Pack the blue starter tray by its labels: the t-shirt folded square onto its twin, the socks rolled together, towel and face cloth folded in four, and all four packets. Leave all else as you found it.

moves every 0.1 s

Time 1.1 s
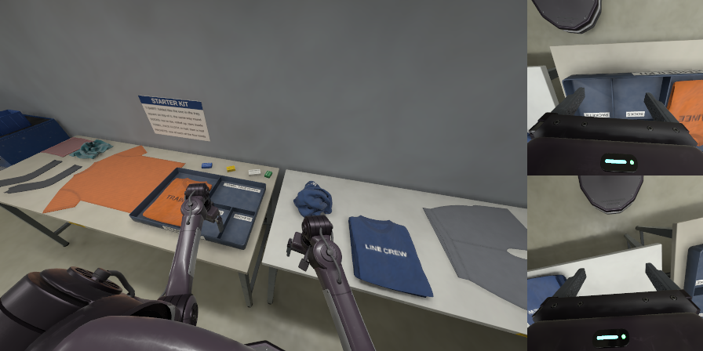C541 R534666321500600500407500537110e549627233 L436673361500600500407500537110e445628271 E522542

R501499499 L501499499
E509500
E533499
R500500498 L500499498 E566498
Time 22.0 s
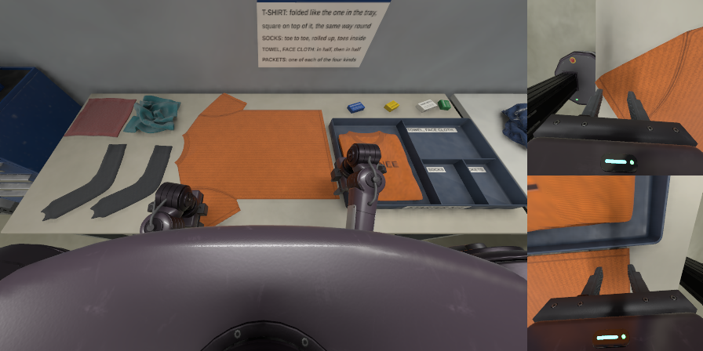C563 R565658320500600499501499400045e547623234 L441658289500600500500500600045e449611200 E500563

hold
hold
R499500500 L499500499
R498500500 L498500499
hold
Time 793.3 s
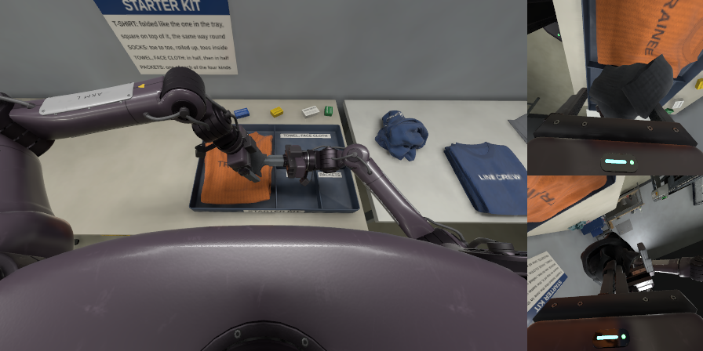C563 R493617324400497497504464407002e594609257 L490622323539592507489497599100e392554297 E500563

R500500498483499499500 L500499500502500500500
R500500499483500500500 L500500500503500500500
R500499499483500500500 L500500500503500500500e500498500
R500499499483499499500 L500499499503500500500e500497500
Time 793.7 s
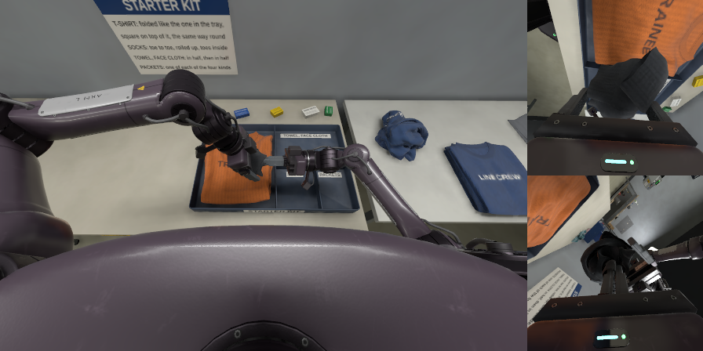C563 R493618324400497497504441420002e593610256 L490623324539592510489493599096e392553297 E500563

R500499499483499499500 L499499499504500500500e499498499
R500500499483500500500 L499500500504500500495
R499500499483500500500 L500500500504500500500
R499499499483499500500 L500500500505500500500
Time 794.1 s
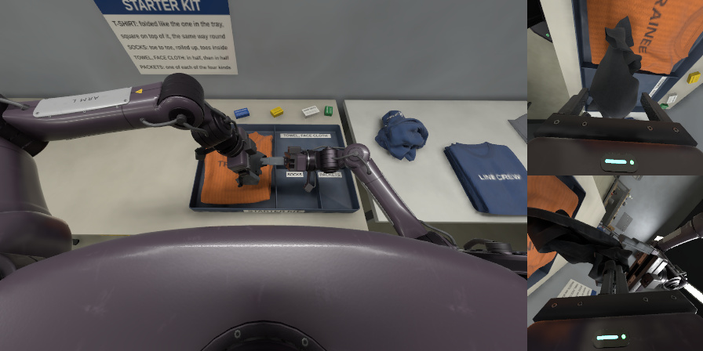C563 R493618324400497497504422438002e591611256 L490622324539591516489487599096e391553296 E500563

R500499499482499500500 L500500500505500500500
R500500498482499499500 L500500500504500500500
R500500498483499499500 L500500500504500500500
R500500499483500500500 L500500500505500500495
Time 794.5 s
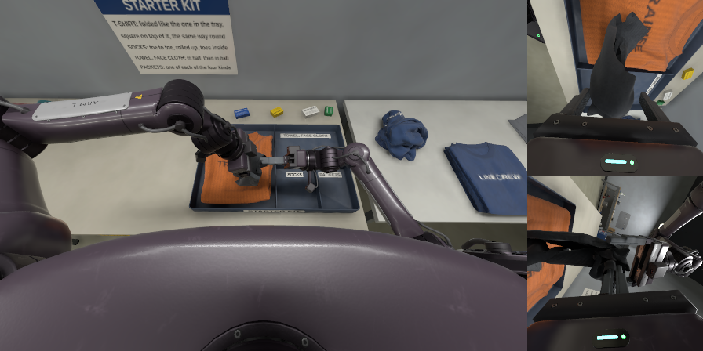C563 R493618324400497496504408461002e589612256 L490623325538590522490481598091e391553296 E500563

R500499499483500500500 L500499500505500500500
R500499498483499500500 L499499500504500500500
R500499499483499499500 L499500500504500501500
R500499499483500499500 L500500500505500501500
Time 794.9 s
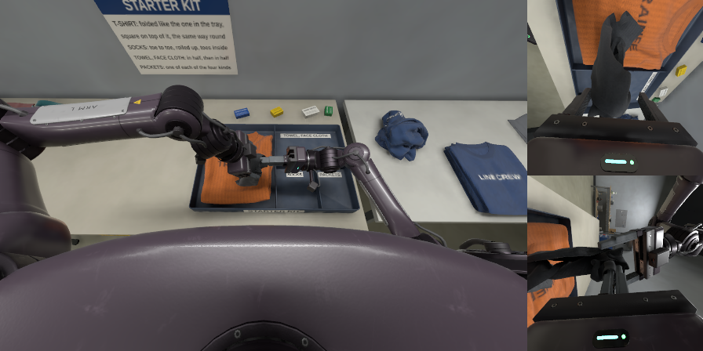C563 R493618324400497497503401487002e587613255 L490623325538588528490474596086e390554295 E500563

R500499499483500500500 L500500500505500500500
R500500498483499500500e502498503 L500500500504500500495
R499500499483499500500 L500499500504500500500
R500499499483500499500 L500499500505500500500
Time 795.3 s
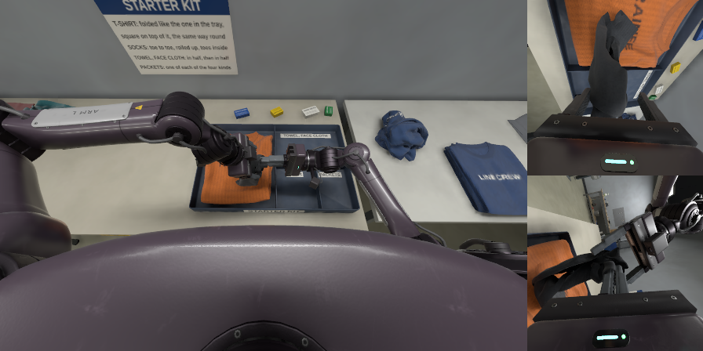C563 R493618324400497497503401513002e587613255 L490623326538586534490468594086e390554295 E500563

R500499499482500499500 L500500500505500500500
R500499498482499500500 L500500499504500500500
R500499499483499500500e502498504 L500500500504500500500
R500499499483500500500e506496504 L500499501504500500495
